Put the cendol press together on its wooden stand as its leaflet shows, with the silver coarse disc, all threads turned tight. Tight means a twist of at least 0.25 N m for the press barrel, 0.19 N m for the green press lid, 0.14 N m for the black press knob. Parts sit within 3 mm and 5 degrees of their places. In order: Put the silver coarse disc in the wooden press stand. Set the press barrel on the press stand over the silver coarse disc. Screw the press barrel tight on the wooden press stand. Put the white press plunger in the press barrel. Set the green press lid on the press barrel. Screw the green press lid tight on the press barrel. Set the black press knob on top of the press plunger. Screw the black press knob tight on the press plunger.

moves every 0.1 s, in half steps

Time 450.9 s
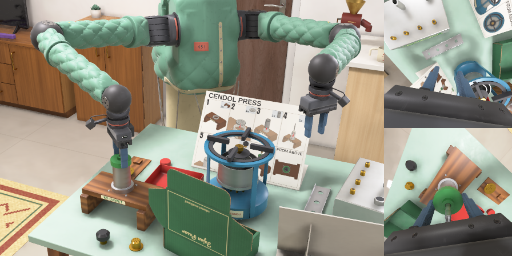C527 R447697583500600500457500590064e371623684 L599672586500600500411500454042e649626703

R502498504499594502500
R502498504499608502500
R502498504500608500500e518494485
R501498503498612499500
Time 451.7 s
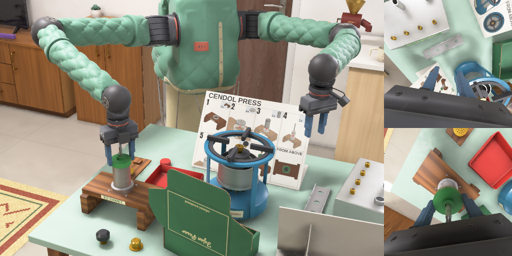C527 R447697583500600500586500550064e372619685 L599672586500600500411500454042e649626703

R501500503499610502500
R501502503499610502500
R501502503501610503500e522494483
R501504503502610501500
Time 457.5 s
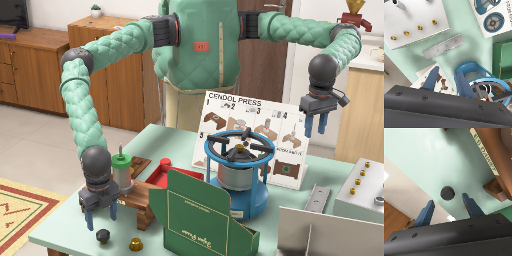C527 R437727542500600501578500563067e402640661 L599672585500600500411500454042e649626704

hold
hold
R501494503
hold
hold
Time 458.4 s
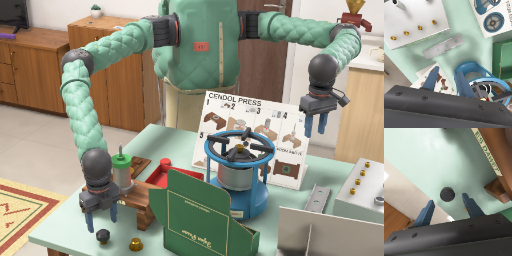C527 R437730542500600500578500563067e402642661 L599672586500600500411500454042e649626704

R501546503
R501542503
R502526504497500501500
R502512504
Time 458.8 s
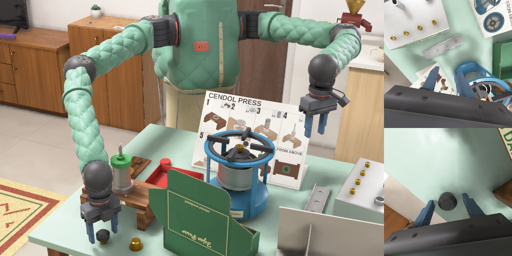C527 R437740542500600500578500563067e403647661 L599672585500600500411500454042e649626704

L501496505
hold
hold
hold
R501496503500500500460
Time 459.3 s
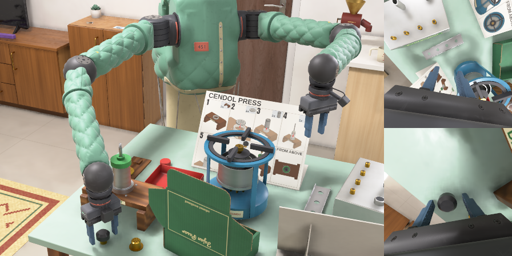C527 R437740542500600500578500563067e403647660 L599672586500600500411500454042e649626704

R501494503500500500460
R500494504500500500460
R501494505500500500460
R501494503500500500490
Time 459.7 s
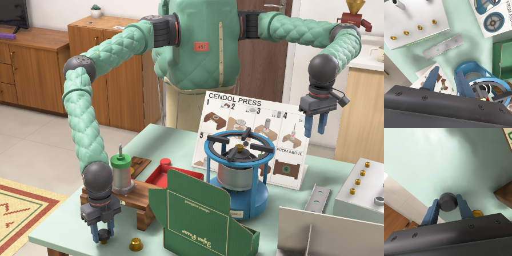C527 R437740542500600500578500563041e403647661 L599672586500600500411500454042e649626704

R501494503500500500490
R501496503499500502490
hold
R501494503500500500500
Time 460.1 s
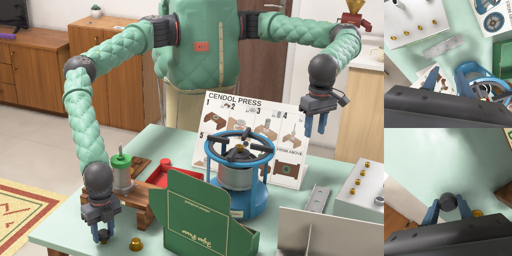C527 R437740542500600500578501563041e404647660 L599672586500600500411500454042e649626704

hold
hold
hold
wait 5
R502490504
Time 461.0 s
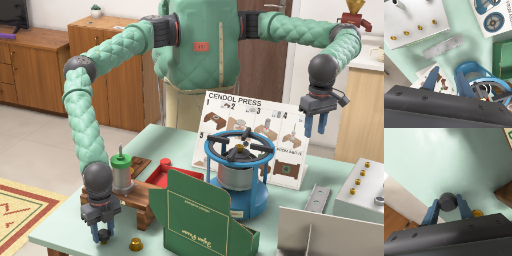C527 R437740541500600500578500563041e404647660 L599672586500600500411500454042e649626704

R501482505
R500460504
R501438503
R502410504500498500500
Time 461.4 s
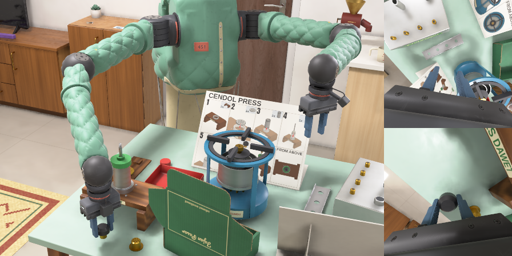C527 R437733542500600500578500563041e402643661 L599672586500600500411500454042e649626704

R502388508500494500500e514466492
R502386515500478500500e509460496
R507390523502458501500
R509404536502434501500
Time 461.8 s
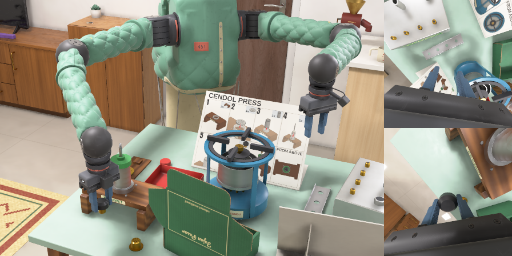C527 R438710544500600500566500575041e397632665 L599672586500600500411500454042e649626704

R510412546500412500500
R511422551500398500500
R514422555502392501500e486480512
R514424558502390501500e486482512
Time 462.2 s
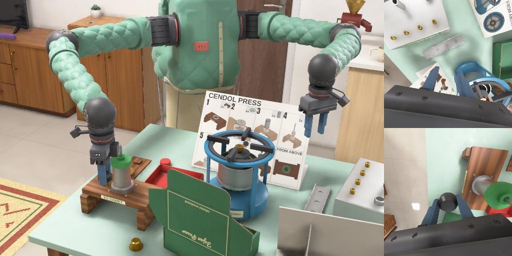C527 R440693554500600499498501600041e387625672 L599672586500600500411500454042e649626704

R517424557503388499500e487482513
R515426556503388499500
R515426556502390501500
R515432560500388500500
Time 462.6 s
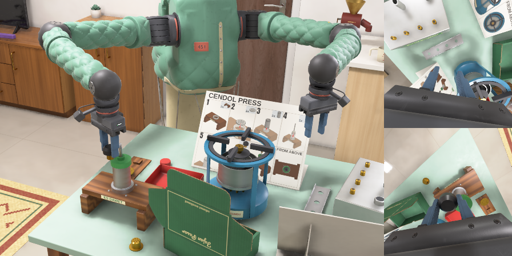C527 R443677566500600499424500565041e379621678 L599672586500600500411500454042e649626704

R517440566500390500500e485492514
R515454565502402501500e488492512
R517464561502414501500
R514484546503438499500
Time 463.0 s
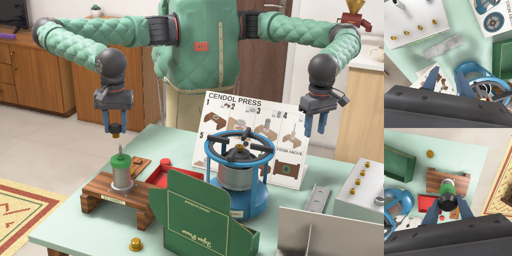C527 R446667580500600499400500495041e372619684 L599672586500600500411500454042e649626704

R509498528503462499500
R503510514500482500500
R503512507500494500500
R502510504
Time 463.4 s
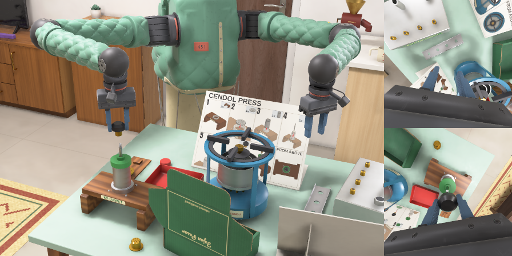C527 R447669583500600500403500477041e370621686 L599672586500600500411500454042e649627703

R502506504
R502502504
hold
R501496503
hold
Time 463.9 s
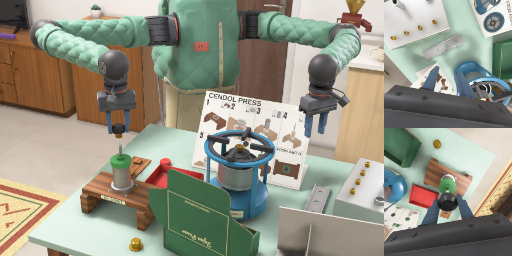C527 R447670583500600500403500477041e370621686 L599672586500600500411500454042e649626703

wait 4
R502498504
R502502504
R502510504
R504516505
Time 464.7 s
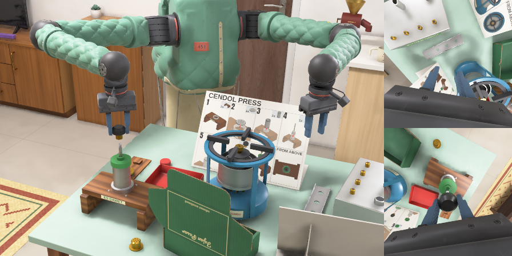C527 R447672583500600500403500477041e370622686 L599672586500600500411500454042e649627703

R504518505
R502516504
R502512504
R502508504
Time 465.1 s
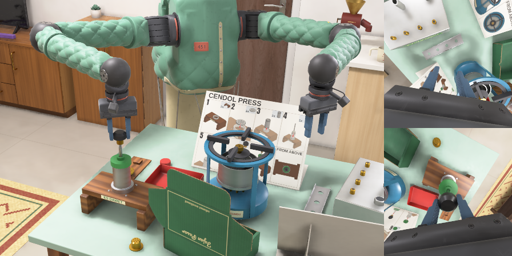C527 R447676584500600500403500477041e370624685 L599672586500600500411500454042e649627703

R501506503e515500486
R501506503
hold
R502502504
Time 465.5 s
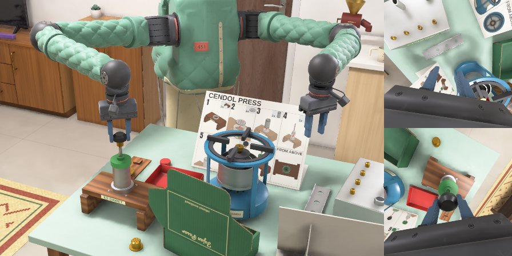C527 R447678584500600500403500477041e370623685 L599672586500600500411500454042e649627703

hold
R501502503500500500500
hold
hold
R501502503500546500500
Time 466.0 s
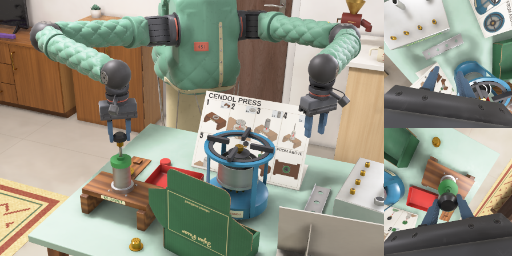C527 R447678584500600500402500481041e370623685 L599672586500600500411500454042e649627703

R502502504500592500500
R502502504500610500500e515498486
R501502503498612499500
R501502503500612500500e514498488
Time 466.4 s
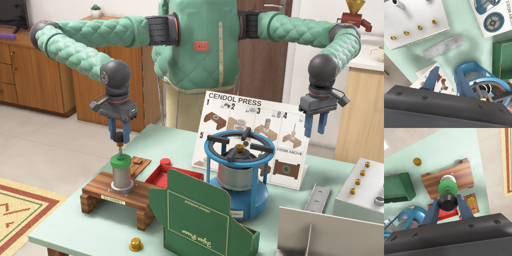C527 R447678584500600500419500559041e370623686 L599672586500600500411500454042e649626703

R501502503500612500500
R501502503500610500500e515498486
R501502503500610500500
R501502503499610502500e518492485
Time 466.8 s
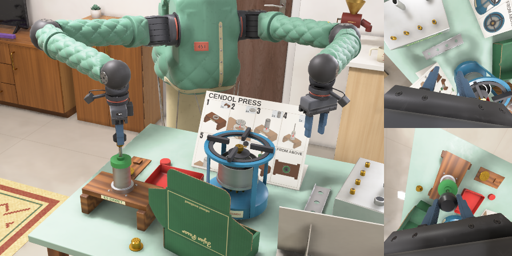C527 R447678583500600500490500599041e370621686 L599672586500600500411500454042e649627703

R501502503499612502500
R501502503500612500500
R501502503500612500500e515498486
R501502503500612500500
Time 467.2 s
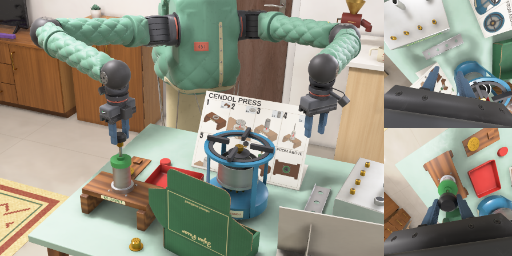C527 R447678583500600499568500574041e370620686 L599672586500600500411500454042e649627703

R502502504500610500500e518492485
R502502504500610500500
R502502504500612500500
R501502503500610500500e519494484
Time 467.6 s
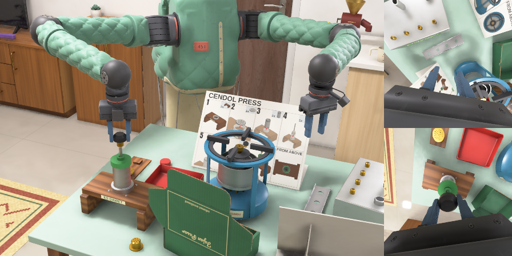C527 R447678583500600499600500499041e371618686 L599672586500600500411500454042e649627703

R501502503500612500500
R501502505500610500500
R501502505500610500500e515500486
R501502503501612498500
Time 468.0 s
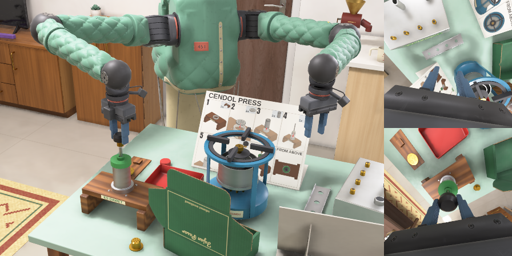C527 R447678583499600499566500425041e371616686 L599672586500600500411500454042e649627703

R501502503501610498500e518492485
R502502504500612500500
R502502504500610500500
R502504504498610499511e517494487
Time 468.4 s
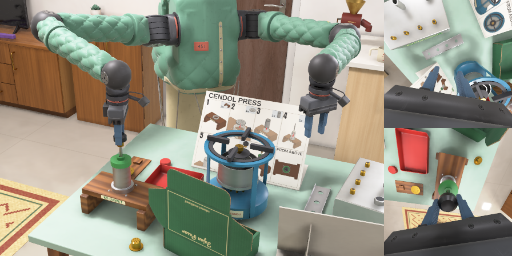C527 R447678583499600500489500401041e372614686 L599672586500600500411500454042e649626703

R501504503499574497500
R501502503501530498500
hold
hold
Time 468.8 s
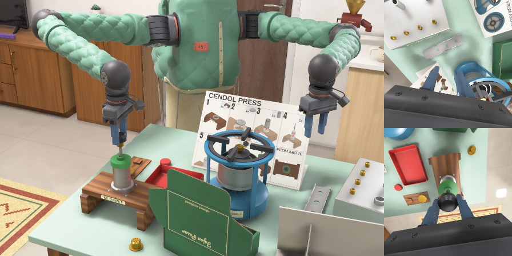C527 R447678583500600500467500406041e372613686 L599672586500600500411500454042e649627703

hold
R502502504
hold
hold
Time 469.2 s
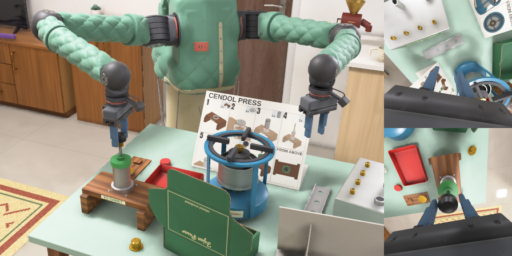C527 R447679583500600500467500406052e372613686 L599672586500600500411500454042e649627703

hold
R501496503499454502500
R501496503500408500500
R501496503500394500500e515510483
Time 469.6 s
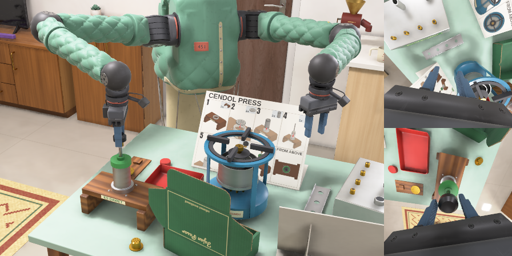C527 R447679583500600500511500401052e371615686 L599672586500600500411500454042e649626703

R501496503500390500500
R502494504500390500500
R502494504500390500500e515510483
R501496503500390500500
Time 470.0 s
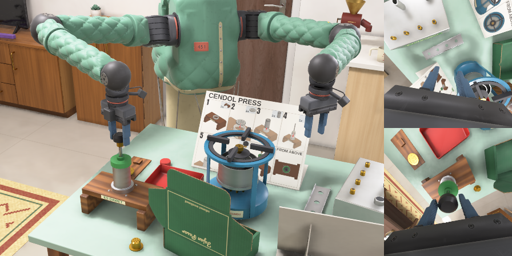C527 R447679583500600500581500442052e371616686 L599672586500600500411500454042e649627703

R501494503500390500500
R501496503500390500500e514510485
R502496504500390500500
R502494504500392500500
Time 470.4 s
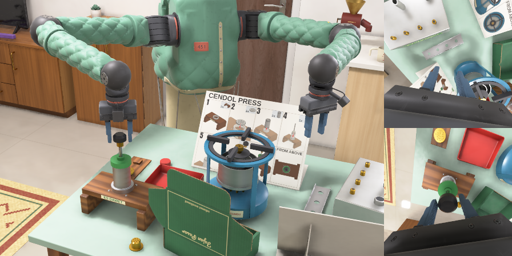C527 R447679583500600500597500522052e371618686 L599672586500600500411500454042e649627703

R501496503500392500500e514510485
R501496503500392500500
R502494504500390500500
R502496504500390500500e514508485
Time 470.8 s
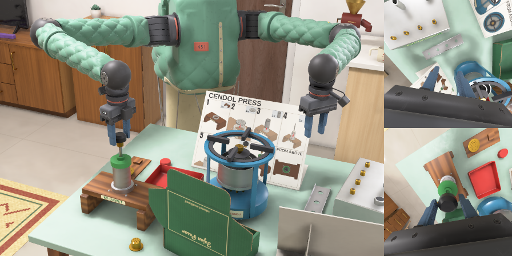C527 R447678584500600500558500581052e370620686 L599672586500600500411500454042e649627703

R501496503500390500500
R501494503500390500500
R501496503500392500500e513510487
R502496504500390500500
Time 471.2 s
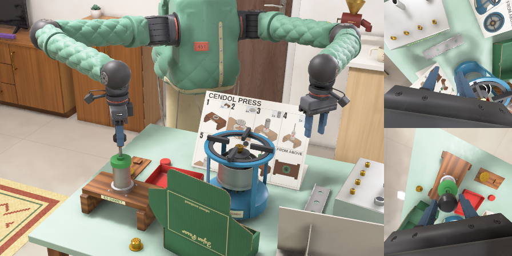C527 R447678583500600500468500595052e370621686 L599672586500600500411500454042e649626703

R502494504500392500500e517504482
R501496503500390500500
R502494501500390500500
R501496503500388500500e514510485
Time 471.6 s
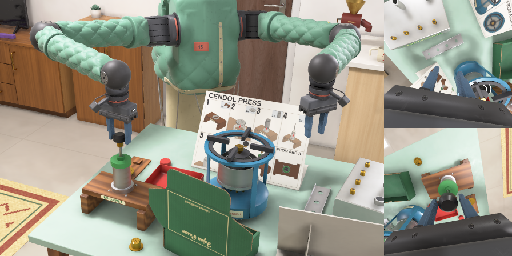C527 R447678583500600500408500539052e370623686 L599672586500600500411500454042e649627703

R502496504500392500500
R502494504500396500460
R501496503499430502460e516502484
R501496503499474502460
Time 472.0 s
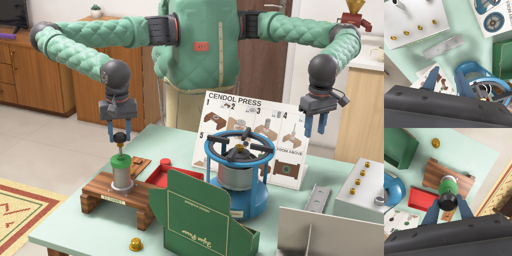C527 R447678583500600499403500478041e370624686 L599672586500600500411500454042e649626703

R501496503502494501490
R501498503502500501490
R501498503500500500490
hold
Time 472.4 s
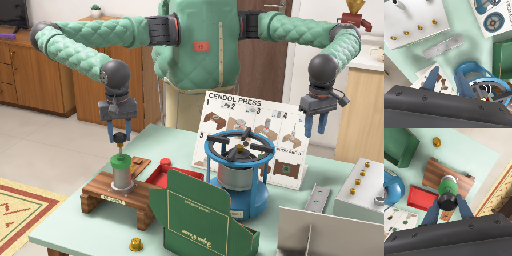C527 R447678583500600500403500477041e370623685 L599672586500600500411500454042e649627703

hold
R502496504
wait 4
R501498503
hold
R502498504
hold
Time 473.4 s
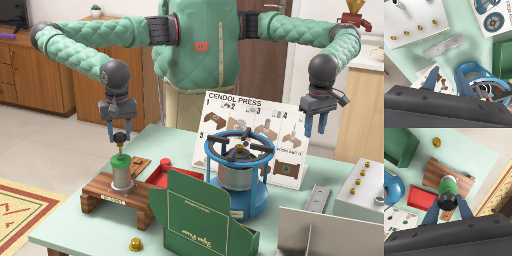C527 R447678583500600500403500477041e370623685 L599672586500600500411500454042e649627703

hold
R501502503500546500500
R501506503500590500500
R501508503500602500500e515500486
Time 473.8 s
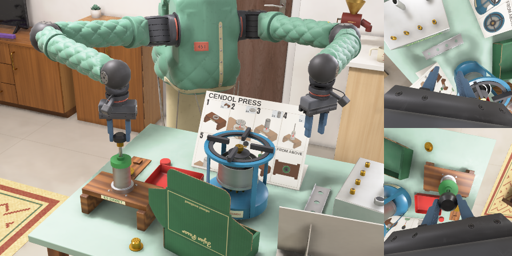C527 R447678583500600499401500510041e370623685 L599672586500600500411500454042e649627703

R501508503500606500500e515498486
R501508503500606500500e515498486
R501508503500604500500e515498486
R502508504500606500500e515500486
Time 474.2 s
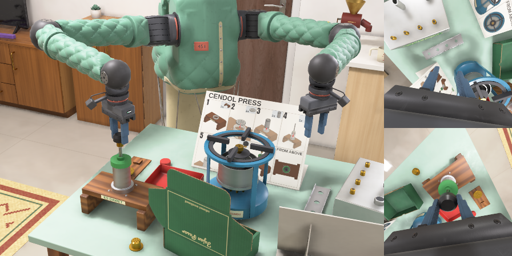C527 R447678583500600499438501578041e370622686 L599672586500600500411500454042e649627703

R502508504500606500500e516502484
R501508503501606498500e515500486
R501508503501608498500e515498486
R502508504500606500500e515500486
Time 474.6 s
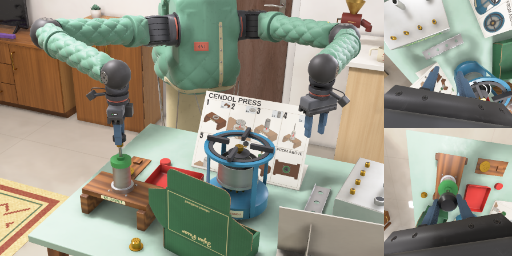C527 R447678583500600499514501599041e370620686 L599672586500600500411500454042e649627703

R502508504501606498500e515500486
R502508504501606498500e515500486
R502508504501608498500e515500486
R502508504501608498500e514498488
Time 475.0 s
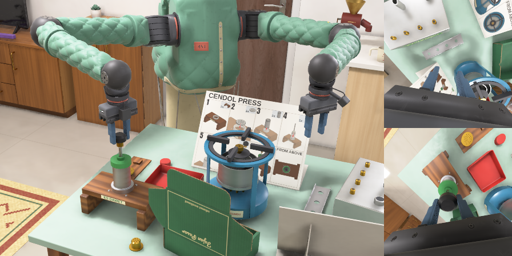C527 R447678583499600499580501559041e371619686 L599672586500600500411500454042e649627703

R502508504501606498500
R502508504499606497500
R502508504498606499500
R502508504498608499500e514496488
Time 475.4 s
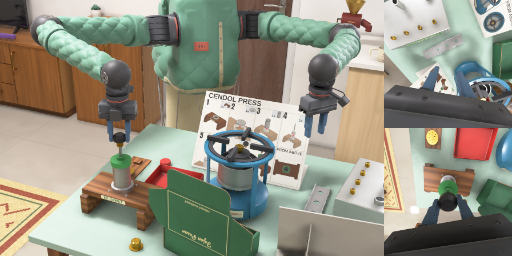C527 R447678583499600500599501484041e371618686 L599672586500600500411500454042e649627703

R502508504499610497500e513494489
R502508504499608497500e514498488
R502508504498608499500e514498488
R502508504498610499500e514498488
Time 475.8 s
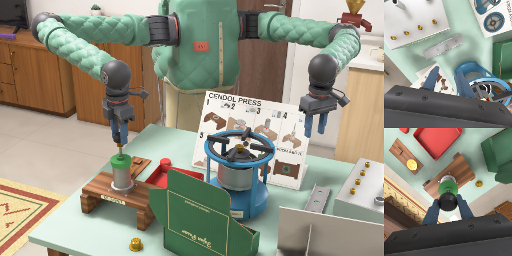C527 R447678583499600500555500417041e372615686 L599672586500600500411500454042e649627703

R502508504498612499500e514498488
R502508504498614499500e514498488
R502508504498606499512e514496488
R502508501498568499500
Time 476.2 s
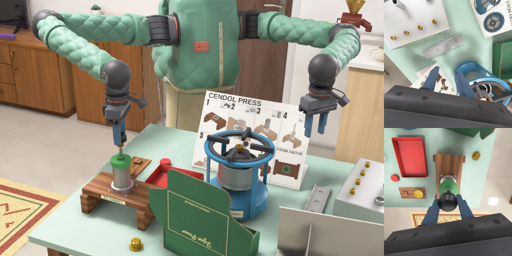C527 R447678584500600500485500401041e372613686 L599672586500600500411500454042e649627703

R502508501500526500500
hold
hold
hold
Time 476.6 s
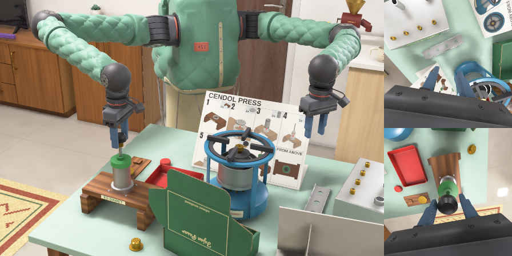C527 R447680583500600500465500406053e372613686 L599672585500600500411500454042e649627703

R501492505
hold
hold
hold
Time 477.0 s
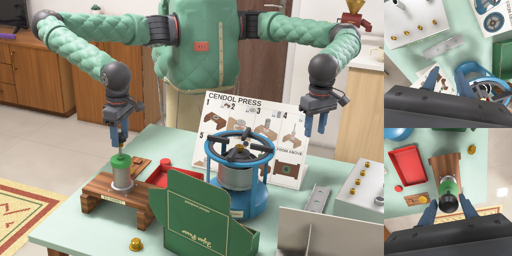C527 R447679583500600500465500406053e372613686 L599672586500600500411500454042e649626703

hold
R502496504498454499500
R501496505500408500500
R500496504500392500500e515510483
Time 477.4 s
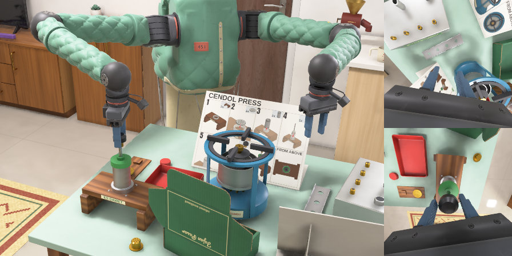C527 R447680584500600500499500400053e371615686 L599672586500600500411500454042e649626704

R501494503500392500500
R501494503499392502500
R501496503500390500500
R501496503500392500500e515508483
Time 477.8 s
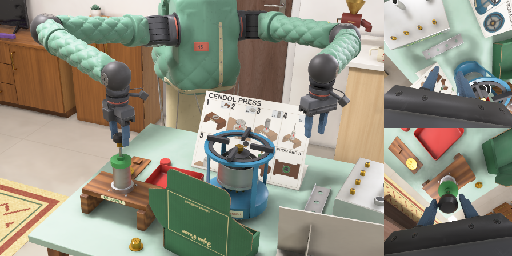C527 R447679584500600500573500432053e371617686 L599672586500600500411500454042e649627703

R502496501500394500500
R502494504500396500500
R502496504500394500500e514510485
R502496504500396500500
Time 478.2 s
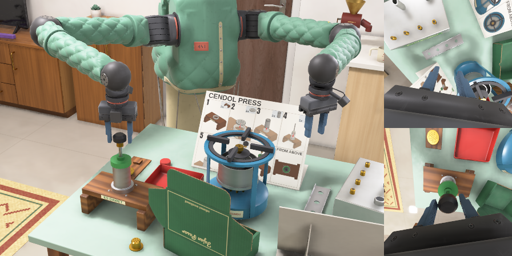C527 R447679583500600500600500506053e371618686 L599672586500600500411500454042e649626703

R502494504500394500500
R501496503500396500500e513510487
R501496503500394500500
R502494504500396500500
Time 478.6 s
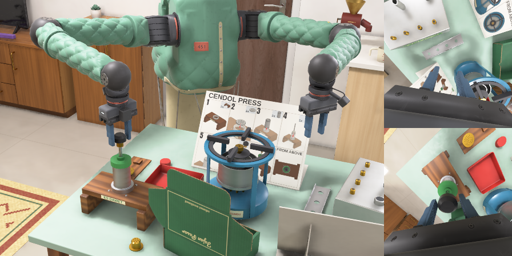C527 R447679583500600500564500577053e370620686 L599672586500600500411500454042e649627703

R502496504500396500500e513508487
R502496501500396500500
R502494501500396500500e516504484
R501496503500398500500
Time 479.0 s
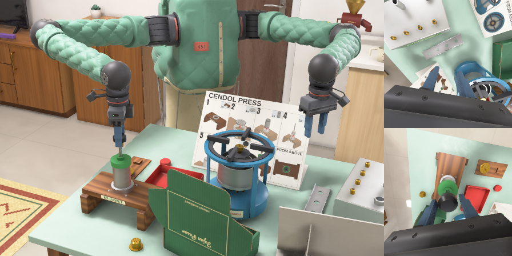C527 R447679583500600500490500600053e370621686 L599672586500600500411500454042e649627703

R501494503500394500500
R501496503500396500500e514510485
R502496504500396500500
R502494504500396500500e516504484
